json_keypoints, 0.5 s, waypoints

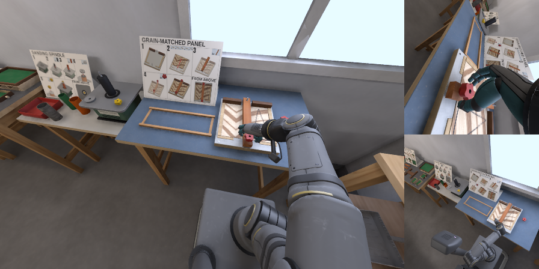R 352 45 934, 32 -16 -94, 45 89 0, 47, tips 13 9 104, 20 69 105, 6 69 105. Base. Camera 11 173 1371, 59 11 -80, 18 -98 0
{"arm": {"points": [314.4, 63.4, 1046.5, 337.3, 14.6, 934.2, 367.5, 74.6, 934.4], "thumb": [12.5, 9.5, 104.3], "index": [19.7, 69.5, 105.4], "middle": [5.7, 68.9, 105.2]}, "base": [0.0, 0.0, 0.000]}

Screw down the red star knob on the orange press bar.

{"arm": {"points": [352.7, 50.5, 1053.8, 338.2, 20.1, 933.8, 368.4, 80.1, 933.8], "thumb": [12.6, 9.5, 104.3], "index": [20.2, 69.8, 105.3], "middle": [5.6, 68.6, 105.1]}, "base": [0.0, 0.1, 0.000]}
